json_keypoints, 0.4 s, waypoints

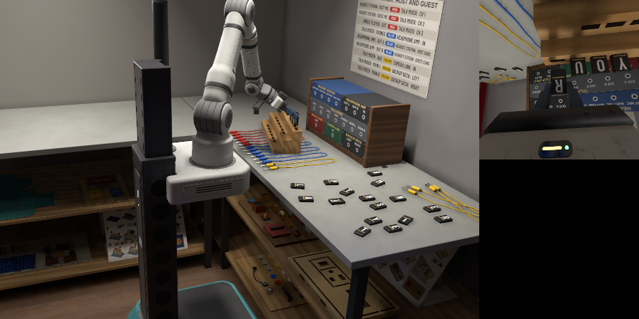R 531 275 174, 78 -24 -58, 30 95 0, 31. Base. Camera -491 -1542 796, 36 85 -38, 92 -38 3
{"arm": {"points": [437.4, 303.8, 243.1, 523.3, 250.8, 173.5, 538.4, 299.3, 173.7]}, "base": [0.0, 0.0, 0.000]}

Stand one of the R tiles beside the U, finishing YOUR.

{"arm": {"points": [437.4, 303.6, 238.6, 524.6, 255.0, 168.9, 537.1, 295.0, 169.2]}}
